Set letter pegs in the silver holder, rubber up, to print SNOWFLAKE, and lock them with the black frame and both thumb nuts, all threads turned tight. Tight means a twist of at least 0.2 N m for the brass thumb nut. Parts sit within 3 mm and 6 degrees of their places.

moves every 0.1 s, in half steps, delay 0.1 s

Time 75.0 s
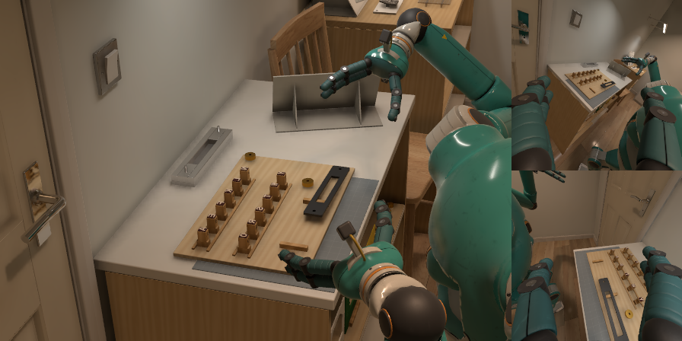C529 R543668621443537427418483555126t500425646i512574647m488574647e628696642 L518658487472515595587463532126t500575645i512426647m488426647e548716401

hold
B500499500
B500497499
B500493497
B500490495
B499487494
B499484493
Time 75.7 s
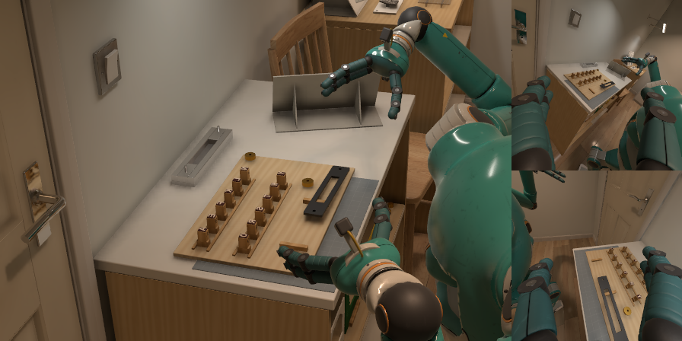C529 R543668625442537427419483556126t500425646i512574647m488574647e629696646 L517658491473515595588463531126t500575645i512426647m488426647e547716406

B499480491
B500477490
B500475489
B499473488
B498471487
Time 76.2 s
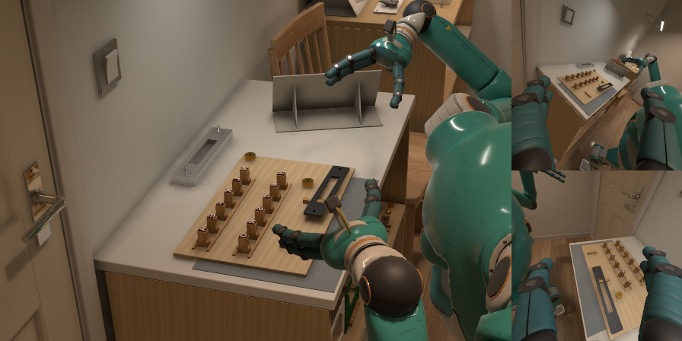C529 R547668639440537430421483559126t500425646i512574647m488574647e634696658 L516658506476515596589463528126t500575645i512426647m488426647e542716421

B499468486
B499466485
B499465485
B498464484
B498463484
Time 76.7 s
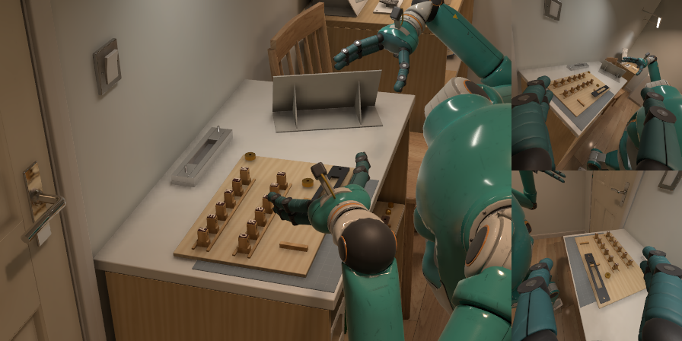C529 R553668660436537433424483563126t500425646i512574647m488574647e641696674 L515658529481515597590463523126t500575645i512426647m488426647e536716443

B498462483
B499461483
B499461483
B499462483
B498462483
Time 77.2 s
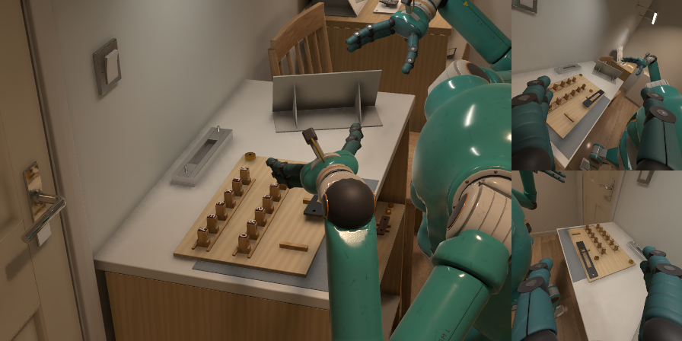C529 R562668684432537437429483568126t500425646i512574647m488574647e651696693 L515658556488515598592463517126t500575645i512426647m488426647e530716469

B498462483
B498463484
B499465485
B499467485
B499468486
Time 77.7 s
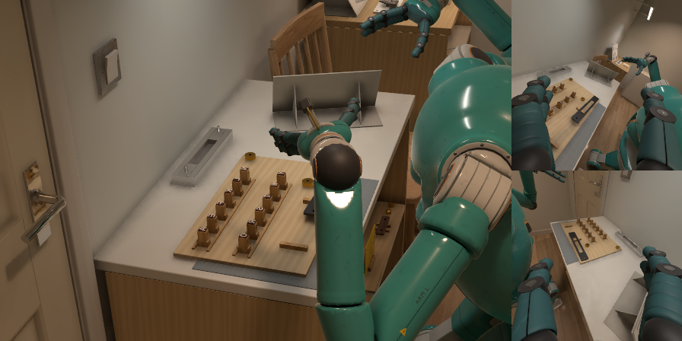C529 R571668705428537441433483572126t500425646i512574647m488574647e659696706 L517658580493515599592463512126t500575645i512426647m488426647e528716489

B499470487
B499472488
B499475489
B499478490
B499480491
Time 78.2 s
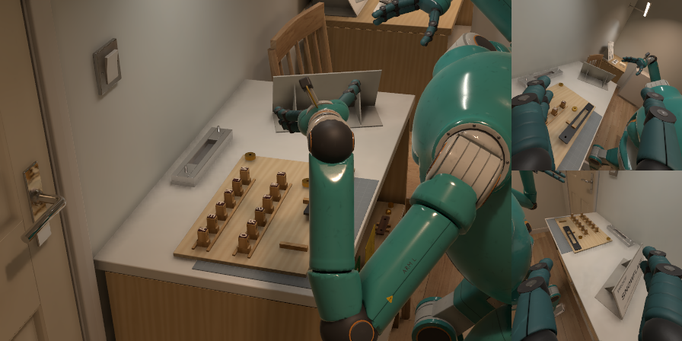C529 R581668723425537445436483575126t500425646i512574647m488574647e669696721 L520658601499515599593463507126t500575645i512426647m488426647e526716511

B499483492
B500486494
B500489496
B500493497
B500496498
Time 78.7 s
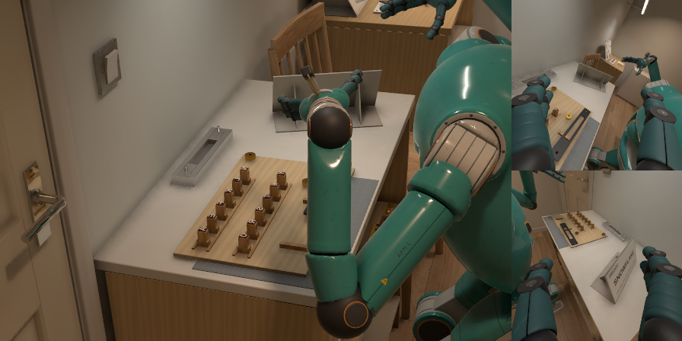C529 R585668732424537447438483577126t500425646i512574647m488574647e673696727 L522658611501515599593463505126t500575645i512426647m488426647e525716520

hold
hold
hold
E506501
E527504
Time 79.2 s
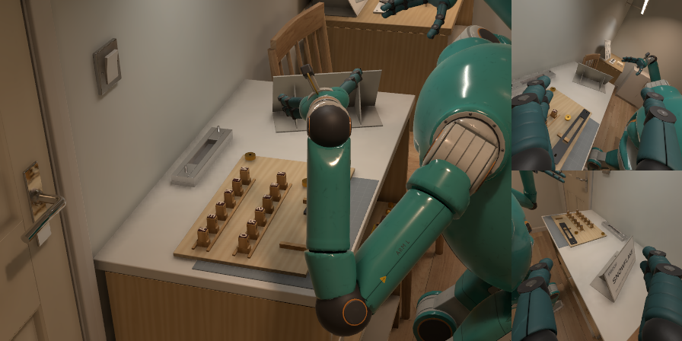C529 R586668732424537447438483577126t500425646i512574647m488574647e673696727 L522658612501515599593463504126t500575645i512426647m488426647e525716521

E559508
E593513
E619516
E632518
E629518
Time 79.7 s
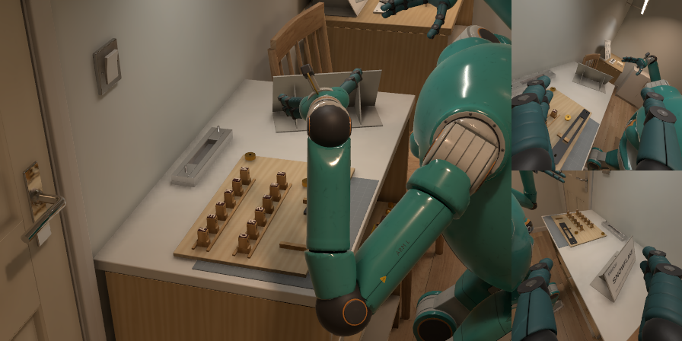C529 R586668732424537447438483577126t500425646i512574647m488574647e673696727 L522658612501515599593463504126t500575645i512426647m488426647e525716521

E611515
E581511
hold
hold
hold
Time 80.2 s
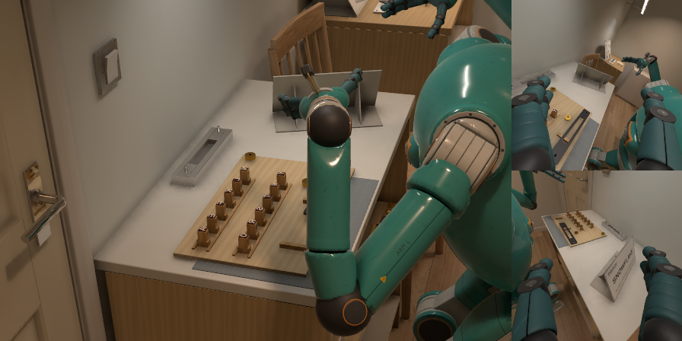C529 R586668732424537447438483577126t500425646i512574647m488574647e673696727 L522658612501515599593463504126t500575645i512426647m488426647e525716521

hold
hold
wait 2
Re505494496
Re519476488
Re526460483
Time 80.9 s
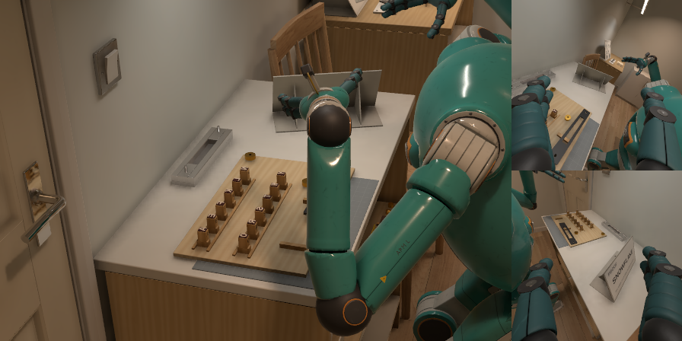C529 R586668732424537447438483577126t500425646i512574647m488574647e675694726 L522658612501515599593463504126t500575645i512426647m488426647e525716521

Re527458481
Re524462482
hold
hold
R491500499490498501500t500502500i500498500m500498500 L494504494496498499500t500497500i500503500m500503500
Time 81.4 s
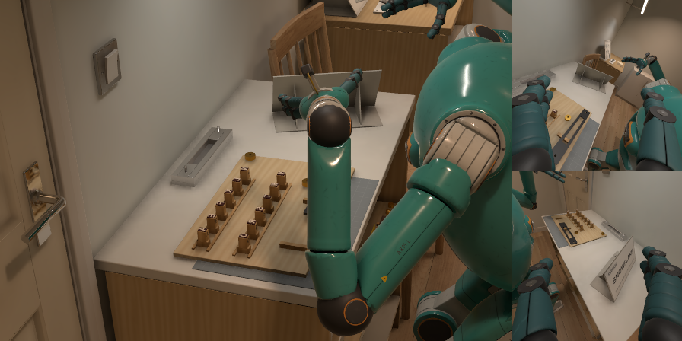C529 R586668732424537447438483577126t500425646i512574647m488574647e679687723 L522658612501515599593463504126t500575645i512426647m488426647e526716521

R480500496480496502500t500511500i500489500m500489500e493506511 L486508483492496501500t500489500i500511500m500511500
R460500492464492505500t500512500i500488500m500488500e479512526 L478512471485490501500t500488500i500512500m500512500
R443496487447486507500t500510499i500489499m500489499e463520541 L471518461479486500500t500490500i500511500m500511500
R427490482435476502500t500507499i500490499m500490499e444524560 L462522454475486502500t500493500i500511500m500511500
R416486475428470498500t500506500i500489500m500489500e433524566 L456526447475486502500t500494500i500511500m500511500
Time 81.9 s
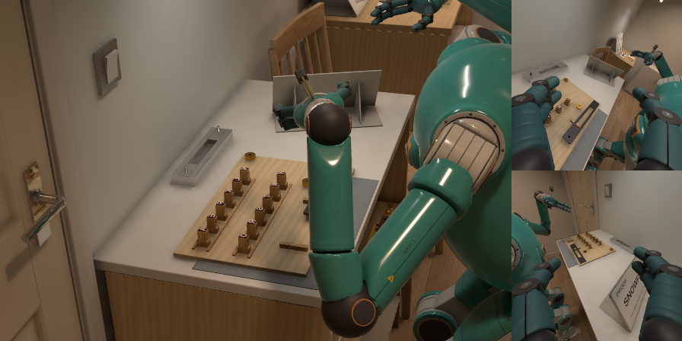C529 R573667729431510428429511570102t500439645i512558647m488558647e671691733 L515663603492530595592466518102t500561646i512442647m488442647e528711513

R414478467430466493500t500506500i500488500m500488500e420516570 L454528443475486502500t500494500i500511500m500511500
R414472463435460487500t500506500i500488500m500488500e410506571 L456528443473486502500t500494500i500511500m500511500
R414466456441456479500t500508500i500488500m500488500 L454526443473484502500t500493500i500511500m500511500
R416462449448452475500t500508500i500488500m500488500 L454526443475484502500t500492500i500511500m500511500
R420460442453450471500t500509500i500488500m500488500e385466560 L454528443475484502500t500491500i500512500m500512500
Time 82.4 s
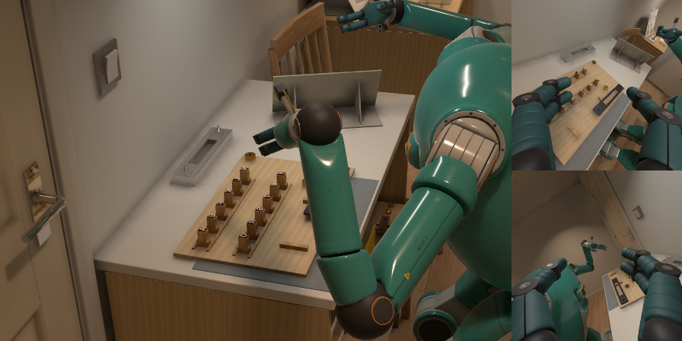C529 R552659719458472414417549525076t500448646i512542647m488542647e651692748 L504670589480549585589473536078t500552646i512457647m488457647e532706507

R424458434460448469500t500509500i500488500m500488500 L455528445475486502500t500491500i500512500m500512500
R435462437472454467500t500509500i500488500m500488500 L461524452478488503500t500491500i500511500m500511500
R447466441482460470500t500510500i500488500m500488500 L468520460482488502500t500491500i500506500m500506500
R456470443484464471500t500512500i500495500m500495500e412438514 L471518463484488501500t500489500i500504500m500504500
R464474448489470474500t500512500i500495500m500495500 L472516467486490502500i500501500m500501500
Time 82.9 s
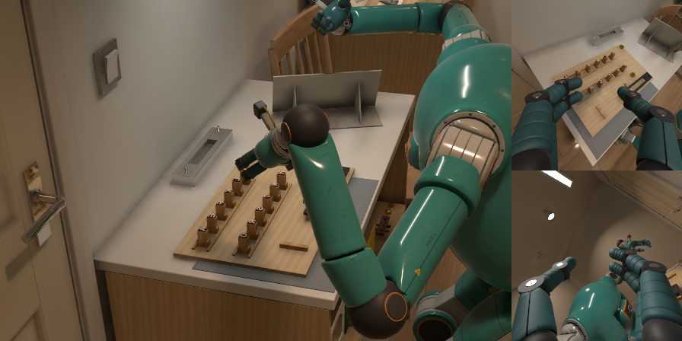C529 R534647700489453412438572469042t500465646i512523647m488523647e615675762 L492678574469565569584484552047t500536646i512472647m488472647e537701500

R470480453495474477500t500512500e440480503 L476514472488492502500t500494498i500506498m500506498e506496494
R473480454495476478500t500502499e439522501 L479512473488492502500t500496500i500501500m500501500e504490494
R469480451496474476500t500502500e434546496 L479514473487492500500t500494499i500503499m500503499e506486492
R466478433500468468500t500503499i500498499m500498499e417558489 L472518467485492501500t500499500i500498500m500498500e517476480
R461472412504460459500t500513497i500492498m500492498e395556480 L463522457482490502500t500499500i500498500m500498500e525466473
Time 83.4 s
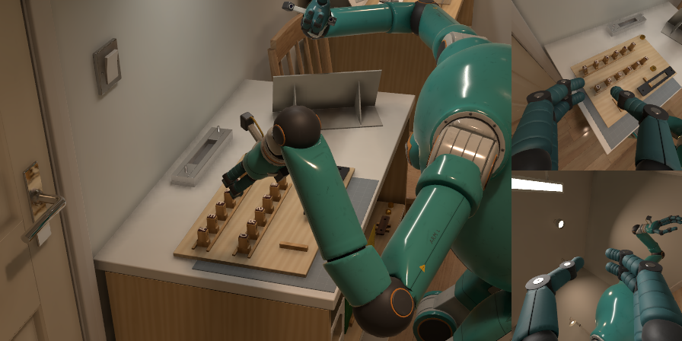C529 R526641686501451413468583453030t500474645i512520646m488520646e595681761 L485682565464573558580492560036t500528645i512475646m488475646e539697497

R460474397507458451500t500503500i500500501m500500501 L462524454484490501500e519474481
R460478391512460446500t500503500i500498500m500498500 L465522457486490502500
R465488392518464444500t500498502i500504501m500504501 L472518467490494503500
R468496395523468442500t500499501 L482512478494496502500
R470506402527474441500 L490506489
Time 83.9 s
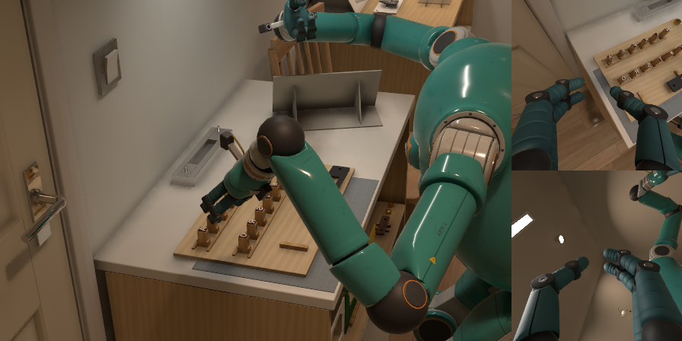C529 R516636657511459410529588463024t500479645i512519647m488519647e567681752 L477688555460579546575500566038t500528645i512473646m488473646e542694495

R471516411529482440500i500501500m500501500 L496502495
R467526423531488440500e460444479
R464532434531494440500e472438484
R461538450531502440500
R455542466531510441500
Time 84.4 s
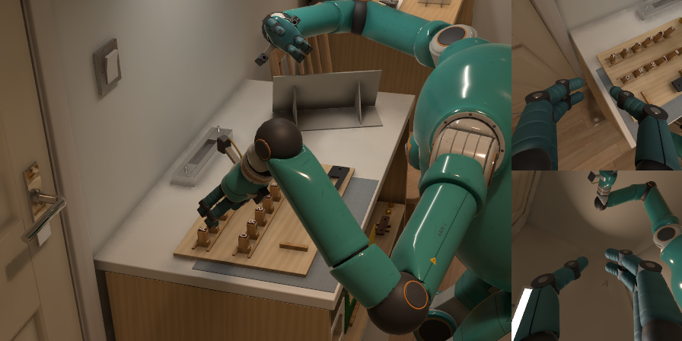C529 R506643636503480402577563490025t500479645i512520647m488520647e556666746 L476688554459579546575500566038t500528645i512473646m488473646e542694494

R455542485526516445500
R458536499523518453500
R466528505516516465500
R477516507509512476500
R489508506505506488500
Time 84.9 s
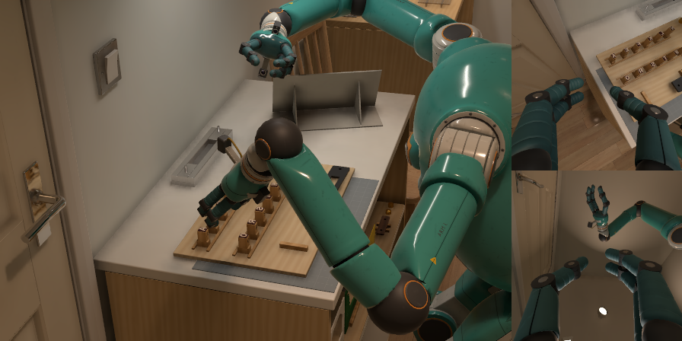C529 R496653635486499401594530487025t500479645i512520647m488520647e557656745 L476688554459579546575500566038t500528645i512473646m488473646e542694494

R497502503503502497500
hold
hold
hold
R499498498499502498500
R494496494494504489500
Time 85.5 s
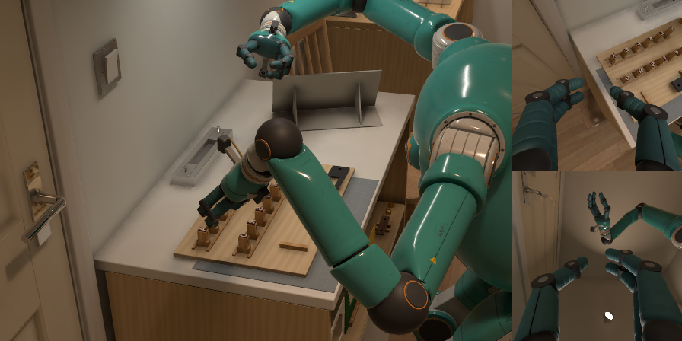C529 R495653635485501401595529486025t500479645i512520647m488520647e557655745 L476688554459579546575500566038t500528645i512473646m488473646e542694494

R484492488490506476500
R473488481485510461500
R463486476478516446500
R453490471473520431500
R448500469470522415500
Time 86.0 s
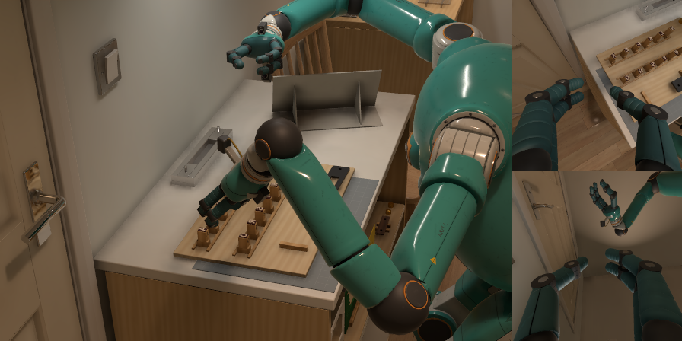C529 R487650630472493404595483474025t500479645i512520647m488520647e552656742 L476688554459579546575500566038t500528645i512473646m488473646e542694494

R445514465469524403500
R446532463467524393500
R452552461469526386500
R464570459472528381500
R482586457476530380500
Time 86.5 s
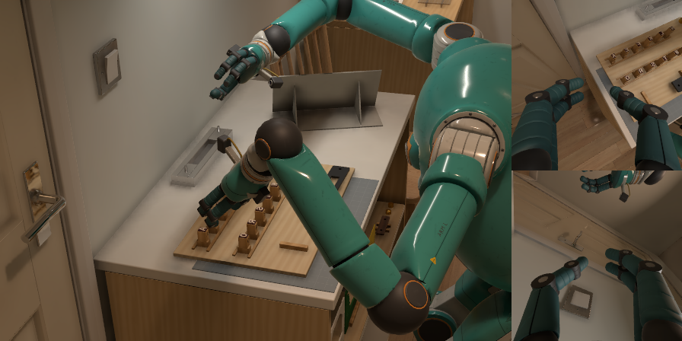C529 R472661619449508414525406477025t500479645i512520647m488520647e543655732 L476688554459579546575500566038t500528645i512473646m488473646e542694495

R502598460481532382500
R522602464486532387500
R538600467493532393500e473500462
R550590473498530404500e478492463
R558578479504526417500
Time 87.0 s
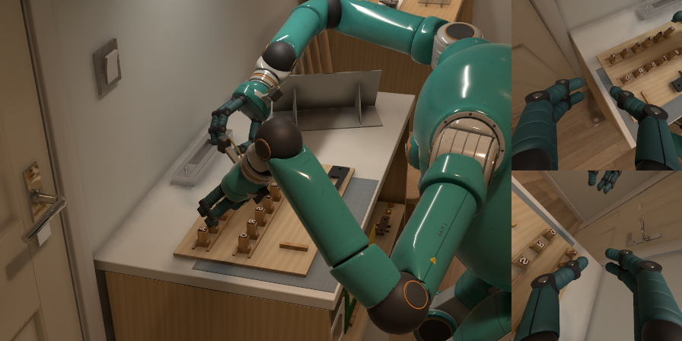C529 R479689610457551426427432496025t500479645i512520647m488520647e535656722 L476688554459579546575500566038t500528645i512473646m488473646e543694495

R558564485508522432500
R549550490508518447500
R536532495505512463500
R520516498504506480500
R508506499
